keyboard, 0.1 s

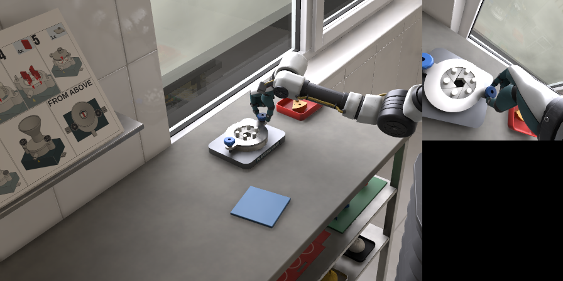R 89 905 1403, 0 100 0, -66 0 75, 13, tips 12 27 124, 15 65 125, 7 45 63, -10 42 56, -22 42 51. Base. Camera 972, -4 57 82, 100 8 0

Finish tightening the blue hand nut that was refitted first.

> e5 x13
